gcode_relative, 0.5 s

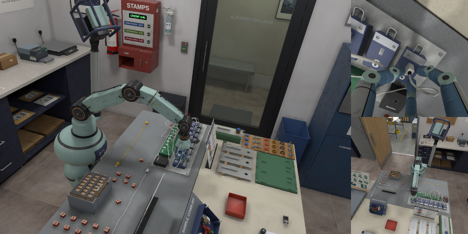R 633 32 955, 1 -1 -100, 1 -100 1, 23, tips 0 -17 147, 16 15 149, -15 13 149. Base. Camera 882 -1197 2023, -21 82 -53, 95 29 8

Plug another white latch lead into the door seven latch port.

G91 G1 X-0.3 Y0.3 Z6.0 A0.0 B0.0 C0.0 S26.6
M100 (index) -3.6 -8.6 -2.2
M100 (middle) 3.3 -7.6 -2.8
